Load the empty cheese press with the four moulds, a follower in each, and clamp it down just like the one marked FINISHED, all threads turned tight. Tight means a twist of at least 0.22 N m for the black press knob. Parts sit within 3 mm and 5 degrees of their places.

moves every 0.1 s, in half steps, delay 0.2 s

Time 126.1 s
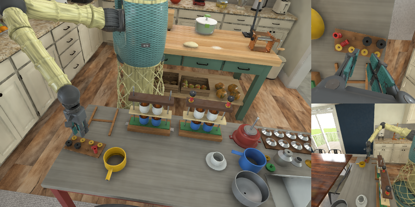C540 R412684401500600500405500533033e340561471

hold
hold
hold
hold
hold
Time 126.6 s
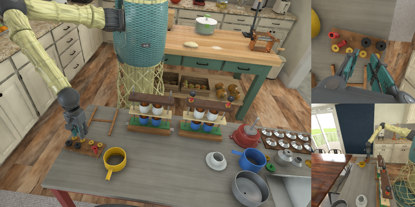C540 R412685400500600500405500532033e341561471

hold
R501508502
R501520502
R501536502
R501546502e509520485
R501544502e507522487
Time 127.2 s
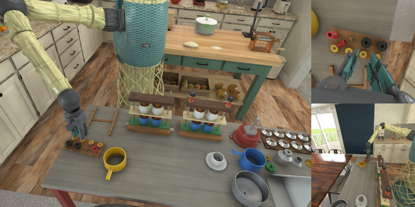C540 R412689401500600500405500532033e342563469

R501534502e506520488
R503522500
R501514502
R501508502
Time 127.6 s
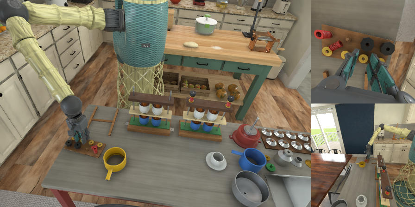C540 R412697401500600500405500532033e343566467

hold
hold
R500498500500500500483
hold
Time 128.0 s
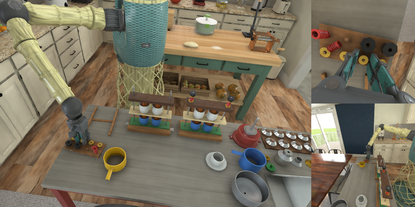C540 R412699401500600500405500532033e344567466

hold
hold
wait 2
R501484502
R504466502
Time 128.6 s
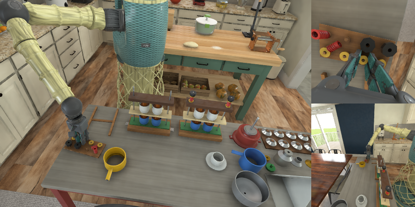C540 R412698401500600500405500532021e344567466

R509444505
R517430512500500497500e484472525
R532412521e482468529
R547402531500500497500e488460527
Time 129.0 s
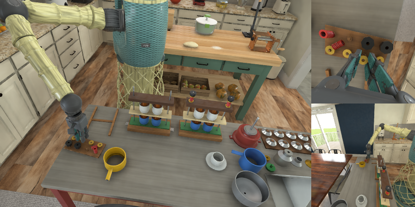C540 R413690401500600500405501532021e341562470

R562400540499500498500e497454522
R569404545500500497500
R573408547500498497500
R574410549500498497500
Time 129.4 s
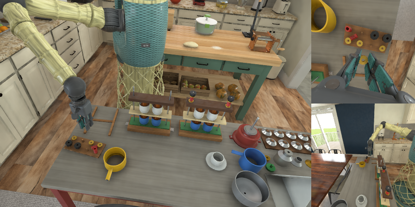C540 R424670409503600498405503532021e340553475

R576414552500500497500e516456508
R578416554e516460508
R576418555500500497500e519456508
R577418556501500494500
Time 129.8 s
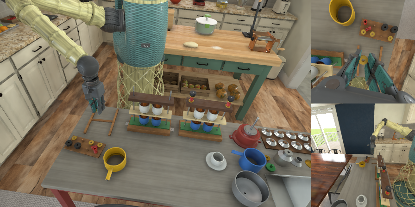C540 R439651419504600498405505532021e344543477

R581420558501500494500
R584428559501500494500
R586442555499500493500e540458496
R585458550499500493500e543466490
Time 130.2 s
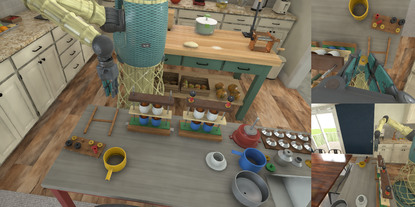C540 R454636430507600497405508531021e348535479

R578480541499500493500e546474481
R569494530499500493500e545480480
R550502519498500494500e530490484
R533504513498500494500
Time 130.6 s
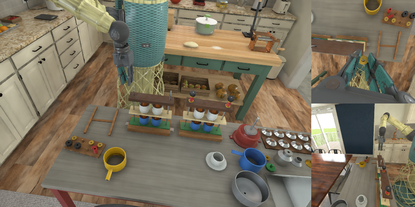C540 R473626441512599496406512531021e360525476

R515504506
R504502502
hold
hold
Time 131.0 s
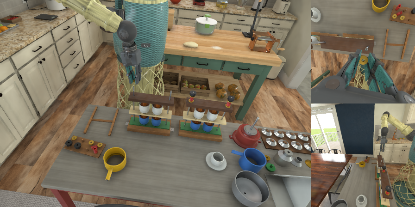C540 R478627443515599495406516531021e362525475

hold
hold
hold
hold
hold
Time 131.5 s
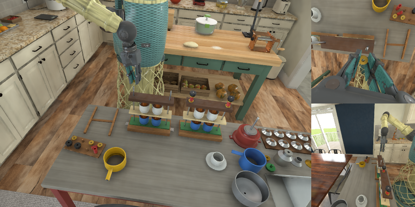C540 R478627443515599495406516531021e362525474

R497500490
R494502479
R491508472
R491512472
R496514482
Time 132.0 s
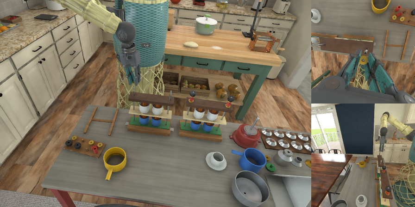C540 R478627440515599495406516531021e362525474

R501514494
R501514502
R501514502
R498520501
